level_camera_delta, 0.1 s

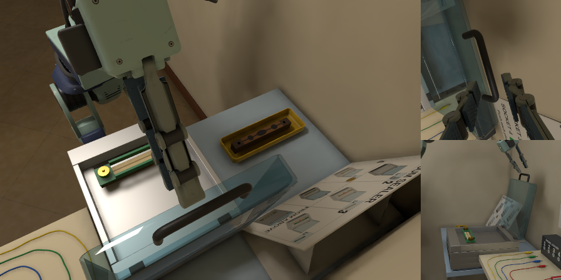R -22 286 158, 31 82 -49, 42 -58 -70, 35. Base. Camera 805, 3 81 58, 100 -4 0

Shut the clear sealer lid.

R507521486 B500500500
